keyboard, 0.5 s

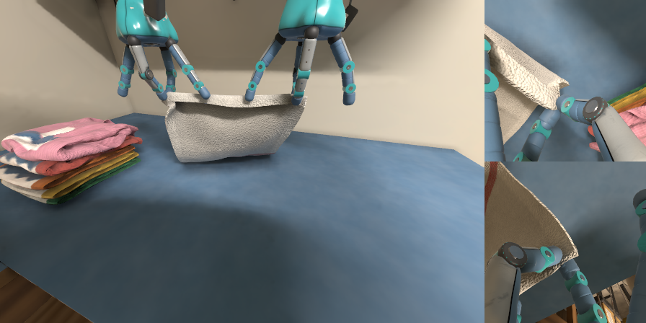R 87 47 273, -1 100 -3, -19 -3 -98, 0, tips 0 -13 121, 76 0 121, 0 0 123, -76 0 122. L -147 51 317, 0 100 -3, -19 -3 -98, 0, tips 0 -2 121, 84 0 118, 0 -15 121, -84 0 118. Base. Head 6 31. Camera 252, 0 52 85, 100 0 0

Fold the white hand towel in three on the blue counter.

R> d11 r26 s27 k2 q2 L> d9 r27 s34 k1 q2
